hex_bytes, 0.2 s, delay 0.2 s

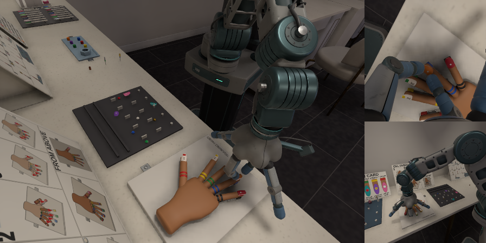R 191 451 284, 0 100 0, -88 0 -47, 12, tips 0 -15 157, 124 0 138, 0 16 157, -124 0 138. Base. Camera 510, 6 70 71, 100 -9 0

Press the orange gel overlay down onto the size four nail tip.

7F87FA83F800800800EC7800800800800800800800800800800800800800800800
